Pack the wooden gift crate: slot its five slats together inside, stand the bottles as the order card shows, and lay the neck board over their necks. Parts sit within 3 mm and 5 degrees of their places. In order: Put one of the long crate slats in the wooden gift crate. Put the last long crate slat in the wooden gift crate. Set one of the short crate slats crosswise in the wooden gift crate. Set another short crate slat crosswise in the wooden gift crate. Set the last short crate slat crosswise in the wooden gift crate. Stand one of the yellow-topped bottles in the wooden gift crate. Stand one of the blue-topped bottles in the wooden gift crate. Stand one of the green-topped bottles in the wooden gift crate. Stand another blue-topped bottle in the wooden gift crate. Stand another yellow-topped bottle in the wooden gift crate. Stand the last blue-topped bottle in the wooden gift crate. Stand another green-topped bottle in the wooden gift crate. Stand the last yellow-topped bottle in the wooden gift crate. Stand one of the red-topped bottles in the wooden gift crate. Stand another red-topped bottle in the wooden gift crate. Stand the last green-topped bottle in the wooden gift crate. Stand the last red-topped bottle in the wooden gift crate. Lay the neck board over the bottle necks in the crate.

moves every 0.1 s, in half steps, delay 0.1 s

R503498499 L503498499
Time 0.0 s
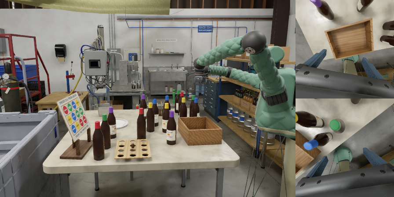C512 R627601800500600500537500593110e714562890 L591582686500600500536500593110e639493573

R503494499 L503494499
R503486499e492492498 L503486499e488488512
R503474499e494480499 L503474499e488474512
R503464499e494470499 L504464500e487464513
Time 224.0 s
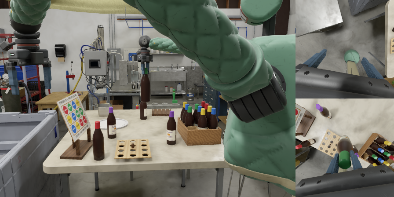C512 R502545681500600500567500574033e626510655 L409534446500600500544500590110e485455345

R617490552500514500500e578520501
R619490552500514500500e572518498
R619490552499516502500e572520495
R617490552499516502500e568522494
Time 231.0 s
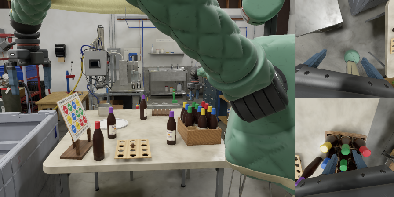C512 R589595722499600501590500544055e689533643 L409534446500600500544500590110e484455345

R419484442500492500500
R401494429500490500500
R398498422500490500500
R397496420500492500500
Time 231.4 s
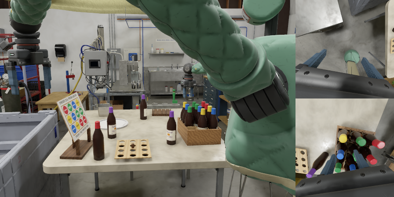C512 R572594710500600501587500549055e681531647 L408534446500600500544500590110e484455346

R395494419500492500500
R397494420500490500500e420482527 Le489498517
R399496421499490502500e413478526
R396494422499490502500
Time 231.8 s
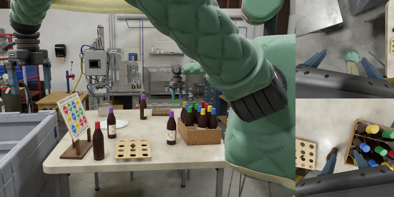C512 R548593693500600501584499555055e667528651 L409534446500600500544500590110e484455346

R398498422500490500500
R395496419500490500500
R395496419500490500500
R398496422500490500500e393482514
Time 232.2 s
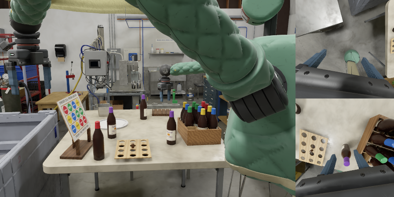C512 R522594674500600501579499561055e648525655 L408534446500600500544500590110e484455346

R400496423499492502500e388478509
R397494420499492502500
R395494419500490500500
R397498420500490500500
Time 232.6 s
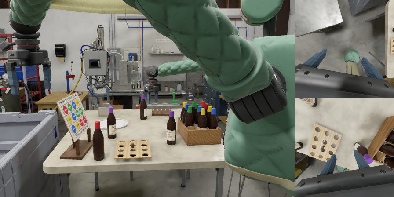C512 R499594658500600501575499567055e626521657 L409534446500600500544500590110e485455345

R396498422500490500500
R400500423500490500500e374490484
R398500422499490502500
R395502419499490502500
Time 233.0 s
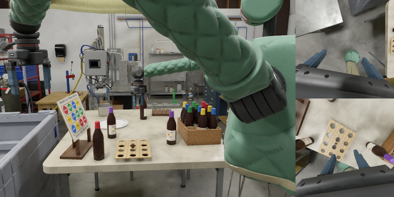C512 R479594643500600500570499572055e602519654 L408534446500600500544500590110e485455345

R398508422500492500500
R396512422500490500500e367506458
R396516422501490503500
R396516422501490503500
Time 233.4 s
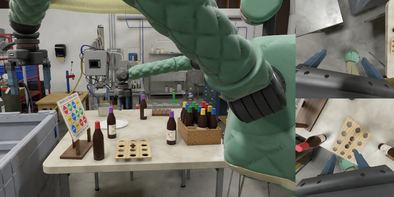C512 R456597626501600500564499576055e577520646 L408534446500600500544500590110e485455345

R398516422500490500500
R401512424500492500500
R409510431499492502500e384520431
R430506447499494502500e411514440
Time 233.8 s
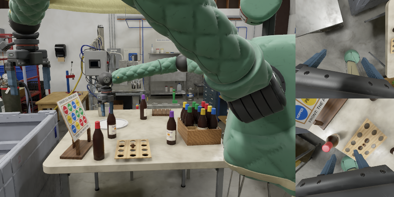C512 R433601609501600500559499580055e554523634 L408535445500600500544500590110e485455345

R456500467501496503500
R482498487
hold
hold
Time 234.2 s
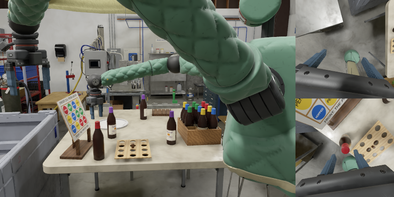C512 R424602603500600500557500582055e548523630 L408534445500600500544500590110e486455345

hold
R503498499
hold
hold
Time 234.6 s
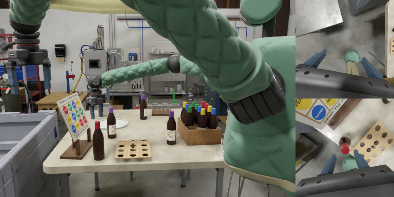C512 R424602603500600500557500582055e547523630 L408535445500600500544500590110e485456345

R505498503
hold
hold
hold
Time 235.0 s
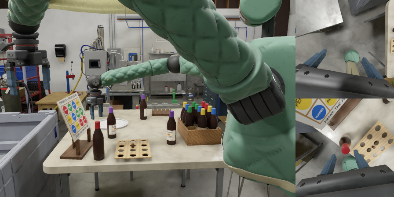C512 R424602603500600500557500582055e548523630 L408535445500600500544500590110e486456345

hold
R503522504
R503548504
R504558504
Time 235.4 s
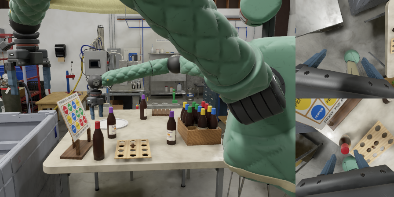C512 R424606603500600500557500582055e547526630 L408534445500600500544500590110e485456345

R504554506
R504546504
R504532500
R504516500
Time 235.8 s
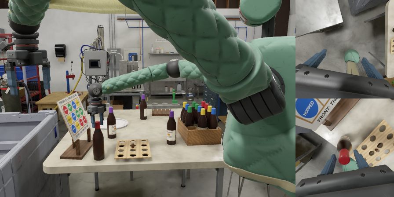C512 R424617604500600500557500582055e547531629 L408535445500600500544500590110e486456345

hold
hold
R503496499500500500460
R502496501500500500460
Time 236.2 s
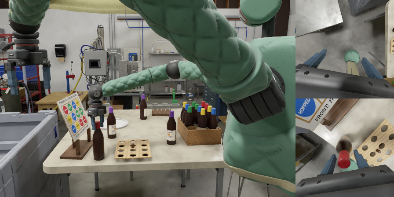C512 R424619604500600500557500582055e546532629 L408534445500600500544500590110e485456345

R504498502500500500460
R504498502500500500461
hold
hold
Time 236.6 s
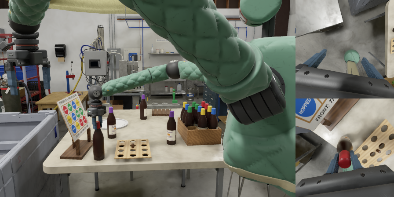C512 R424619604500600500557500582033e546532629 L408535445500600500544500590110e485456345

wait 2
R506478501
R510454503
R517412506
R530378511e513452509
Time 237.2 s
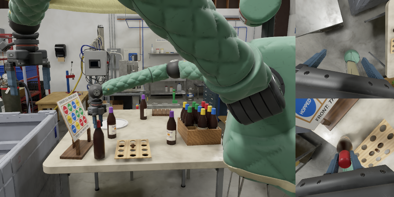C512 R425613604501600501557499582033e549528631 L408535446500600500544500590110e486456345

R549368518499502502500e533442519
R566372524499504502500e546446525
R580386533500506500500e553460528
R587394536498506499500e565464530
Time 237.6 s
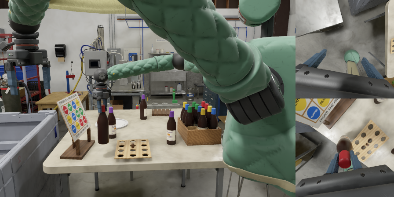C512 R439585609500600501559499581033e563514639 L409534445500600500544500590110e486455344

R590400540498506499500e568468529
R590402538500506500500e573470528
R593398537500506500500e573470525
R598404537497506501500e573478523
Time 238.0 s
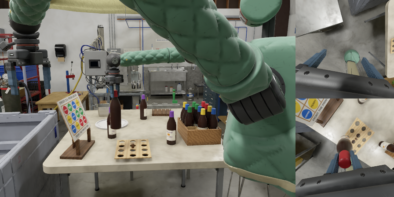C512 R455567617500600501562499578033e583506646 L408535446500600500544500590110e485456345

R605420541497508501500e582486523
R616438544500508500500e593496524
R620464546500508500500e594508522
R621482549499508502500e599520520
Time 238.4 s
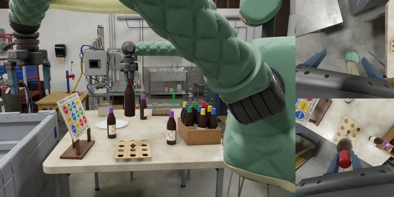C512 R478553626500600501566499575033e606505652 L409534445500600500544500590110e485456345

R624492552497508501500e606526517
R623494550498508499500e602526510
R624492548500508500500e605526505
R624492546500508500500e605532501
